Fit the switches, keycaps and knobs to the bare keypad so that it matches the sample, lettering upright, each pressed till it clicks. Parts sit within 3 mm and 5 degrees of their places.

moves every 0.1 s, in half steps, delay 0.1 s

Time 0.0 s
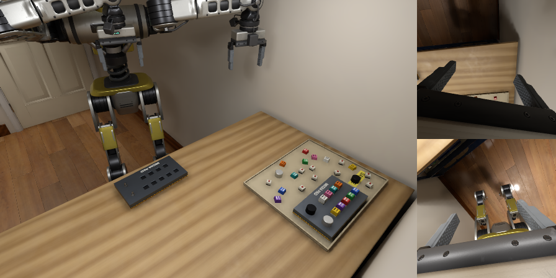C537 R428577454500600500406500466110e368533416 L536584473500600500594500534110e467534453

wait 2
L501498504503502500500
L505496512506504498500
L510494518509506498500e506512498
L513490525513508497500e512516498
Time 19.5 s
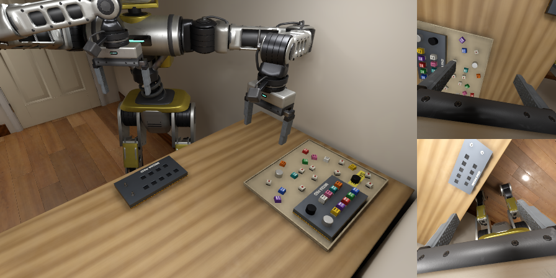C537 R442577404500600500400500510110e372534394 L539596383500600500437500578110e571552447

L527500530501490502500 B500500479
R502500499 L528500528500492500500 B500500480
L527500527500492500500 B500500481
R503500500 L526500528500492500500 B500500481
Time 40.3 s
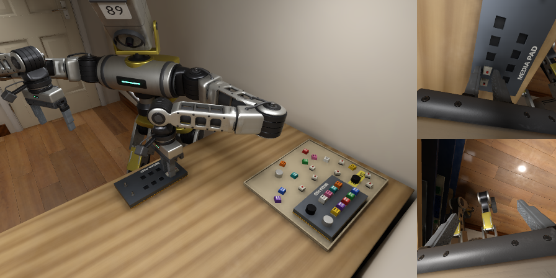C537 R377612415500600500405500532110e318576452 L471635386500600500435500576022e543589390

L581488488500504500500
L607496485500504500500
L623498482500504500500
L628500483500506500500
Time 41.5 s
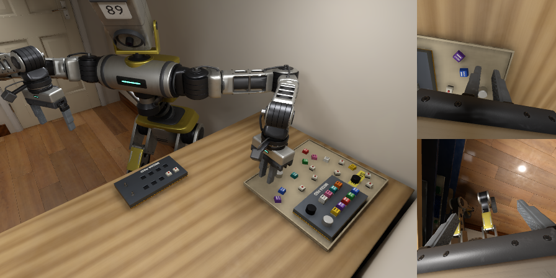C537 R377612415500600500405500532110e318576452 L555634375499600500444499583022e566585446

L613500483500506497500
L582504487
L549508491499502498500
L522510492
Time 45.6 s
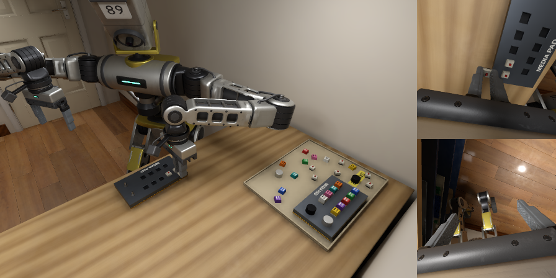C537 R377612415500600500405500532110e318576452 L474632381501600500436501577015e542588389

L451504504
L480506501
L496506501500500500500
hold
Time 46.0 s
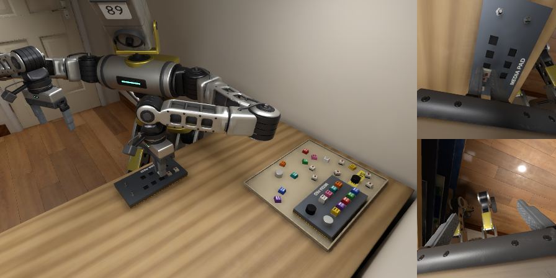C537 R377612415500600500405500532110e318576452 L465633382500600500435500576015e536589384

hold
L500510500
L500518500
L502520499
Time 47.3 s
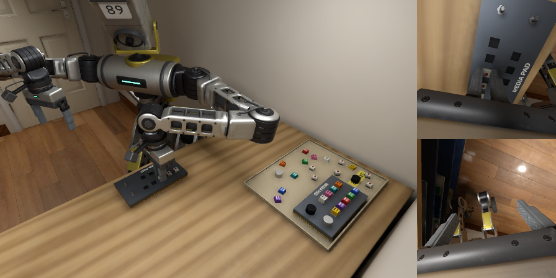C537 R377612416500600500405500532110e318576452 L465639382500600499435500576015e536591385

hold
L500510500
L500504500502500499510
L500502500500500500507
L500500500
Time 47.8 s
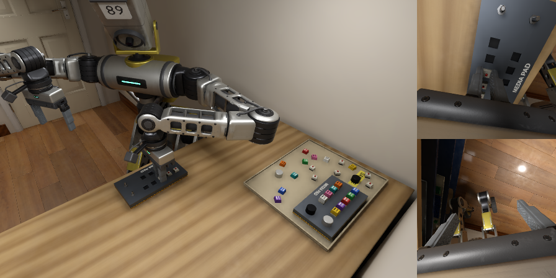C537 R377612415500600500405500532110e318576452 L464639382500600500435500576022e536592385

hold
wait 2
L500498500
L506484501
L518470500
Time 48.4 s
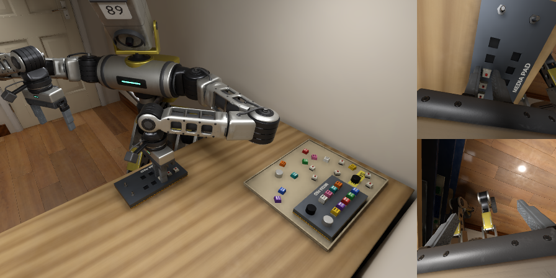C537 R377612415500600500405500532110e318576452 L465638382500600500435500576022e537591385

L550476501500498500500
L581488501500494500500
L608496502500494500500
L623500502502494499500
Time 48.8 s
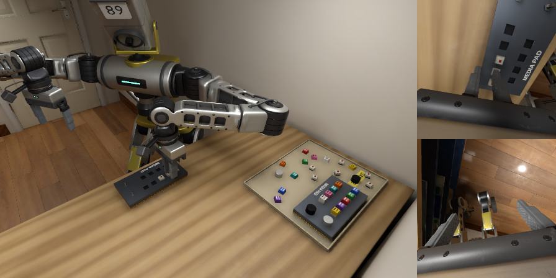C537 R377612415500600500405500532110e318576452 L478634382500600499432500574022e551589400

L629500503502492499500
L631500502500492500500
L631500502500492500500e541488632
L631500502502492499500e524496617
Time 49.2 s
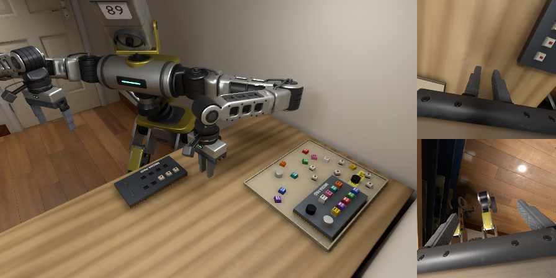C537 R377612415500600500405500532110e318576452 L511634382499600500428500569022e565586430

L629500500499494498500
L629500500499494498500
L631500502500492497500
L631500502502492499500e497496549
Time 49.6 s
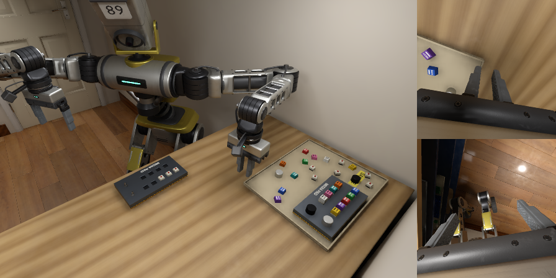C537 R377612415500600500405500532110e318576452 L536634383499600500425500566022e566584450

L631500502500492500500e496502537
L629500500499492498500e498502523
L629500500500494497500e499502506
L622502501502494499500
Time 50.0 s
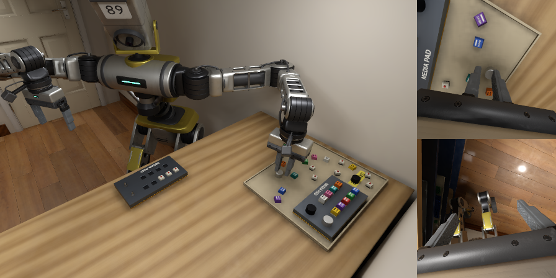C537 R377612415500600500405500532110e318576452 L565633383499600500421500561022e565584455

L597502498502494499500
L567502497499496498500
L536510496
L512516498
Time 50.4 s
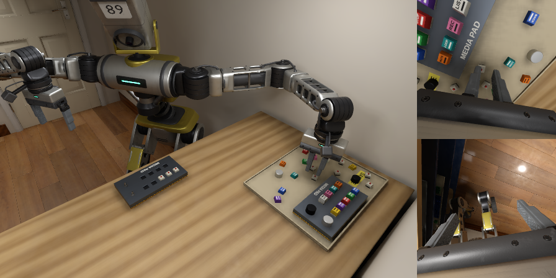C537 R377612415500600500405500532110e318576452 L584634384499600500419499558022e565584453

L502510499
hold
hold
L499506498502498499500
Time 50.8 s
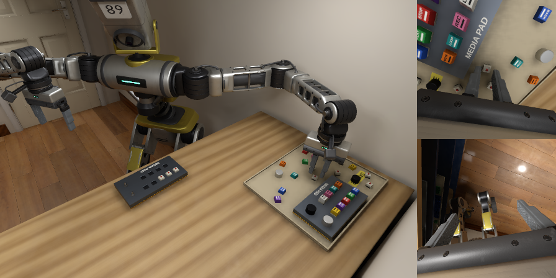C537 R377612415500600500405500532110e318576452 L585636384500600500419500558022e565584453

L499512498
L500516500500498500500
L500518500500498500493
L500516500
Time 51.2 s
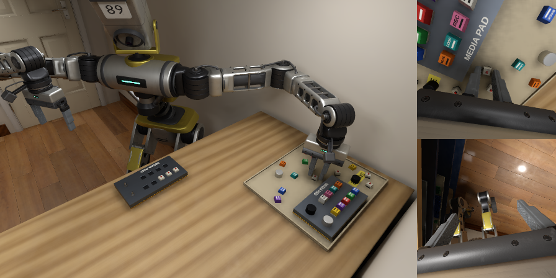C537 R377612415500600500405500532110e318576452 L585639384500600501418500557015e566584453

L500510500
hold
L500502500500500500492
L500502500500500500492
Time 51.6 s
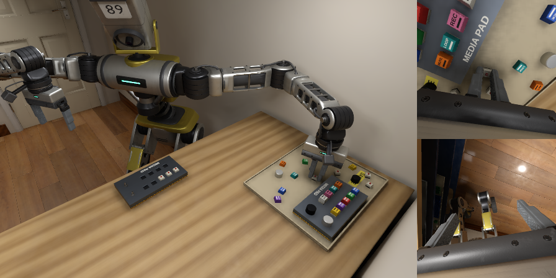C537 R377612415500600500405500532110e318576452 L585640384500600501418500557015e566584453

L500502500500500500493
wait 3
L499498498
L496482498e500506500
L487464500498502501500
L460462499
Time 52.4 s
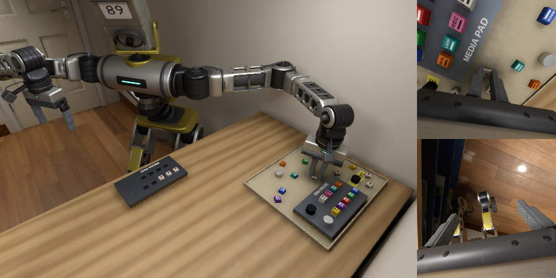C537 R377612415500600500405500532110e318576452 L583636383500600500418500557015e565584453

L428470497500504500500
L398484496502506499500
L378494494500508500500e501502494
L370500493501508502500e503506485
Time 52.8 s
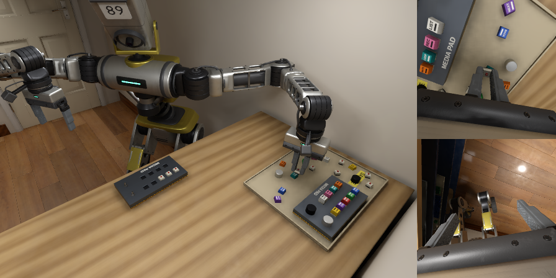C537 R377612415500600500405500532110e318576452 L562632382501600500421501561015e565583454

L368502494501508502500e504508471
L368502494501508502500e504508455
L370500493500506503500
L369500491500506503500
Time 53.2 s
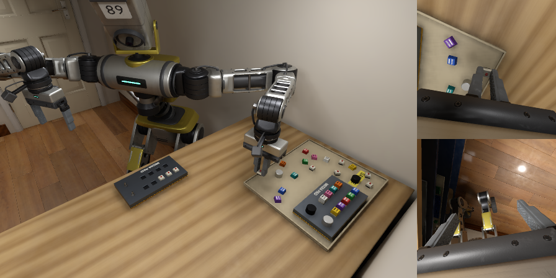C537 R377612415500600500405500532110e318576452 L533632381501600500424501565015e566585445

L367502493501508502500
L370502493500508500500
L370500493498508501500
L370500493500508503500
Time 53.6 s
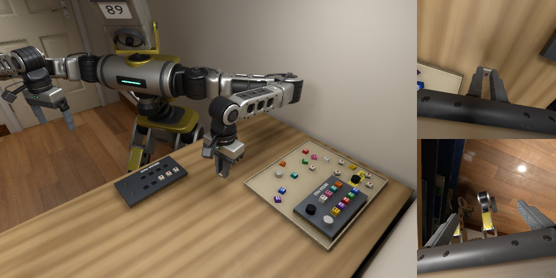C537 R377612415500600500405500532110e318576452 L504632379501600500428501570015e562586421

L370502493501508502500
L370500493500508500500e418512368
L371500494500506500500e407504380
L381500494500506503500e406502404
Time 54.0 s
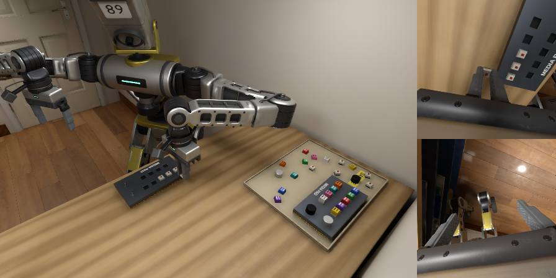C537 R377612415500600500405500532110e318576452 L472633378501600500433501574015e545589392

L400500494500506503500e409506427
L433502498
L466506499
L487506497
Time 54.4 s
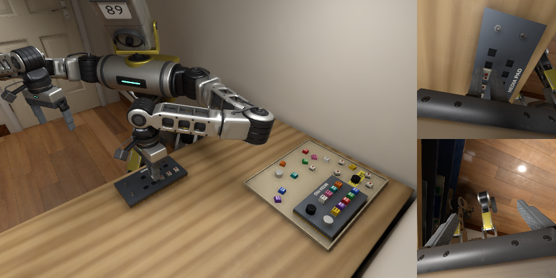C537 R377612415500600500405500532110e318576452 L460633377500600500434500575015e531590381

L499504498500502500500
L500502500
hold
hold
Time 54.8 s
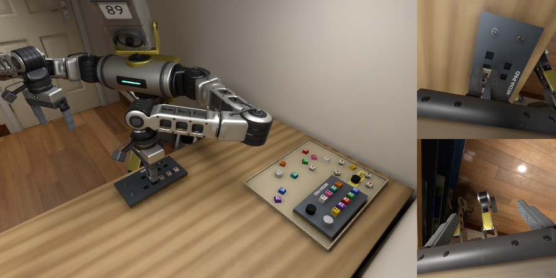C537 R377612415500600500405500532110e318576452 L459634377500600500435500576015e530590381

hold
L502508499
L503516500
L501518502
L500518500
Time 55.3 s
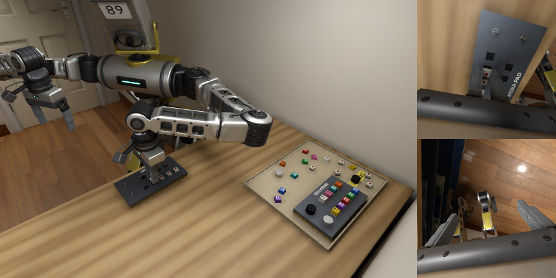C537 R377612415500600500405500532110e318576452 L460636377500600500435500576015e531591381

L500514500
L500510500
L500512500
L500514500
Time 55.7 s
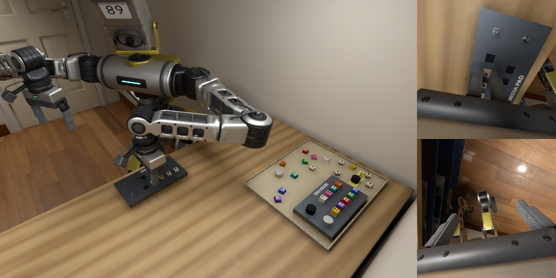C537 R377612415500600500405500532110e318576452 L460638377500600500435500576015e531592381

L500518500
L500522500
L500522500
hold
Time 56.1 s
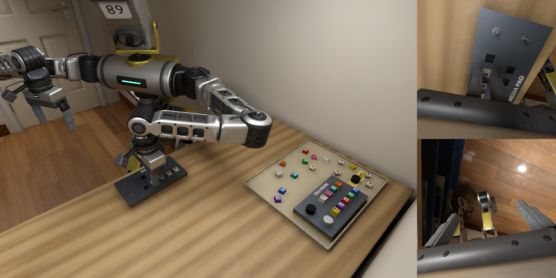C537 R377612416500600500405500532110e318576452 L460639377500600499435501576015e531592381

hold
L500512500
L500504500500500500510
L500502500500500500507
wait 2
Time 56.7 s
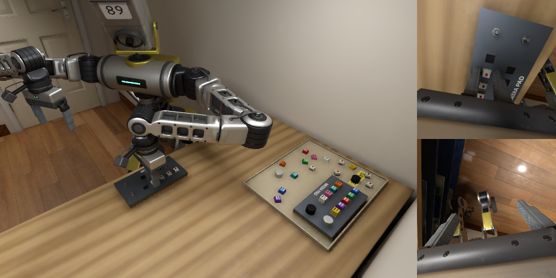C537 R377612415500600500405500532110e318576452 L459639377500600500435500576022e531593381

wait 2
L502498499
L507484499
L517472502
L548476508
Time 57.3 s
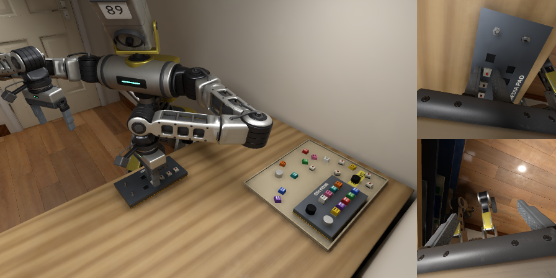C537 R377612415500600500405500532110e318576452 L461636377500600500435500576022e532591382

L581488511
L608494512500502500500
L622498516
L628500517502502499500
